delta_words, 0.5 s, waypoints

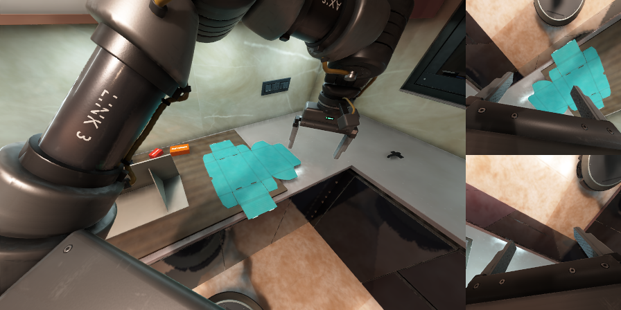R 757 335 -193, 0 100 0, -93 0 37, 110. L 226 279 337, 0 100 0, -93 0 37, 110. Base. Head 22 42. Camera 615, 0 67 74, 100 0 0

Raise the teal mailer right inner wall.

R left 1 up 1 near 3 tipaway 0 L up 1 near 3 tipaway 0 B568503550
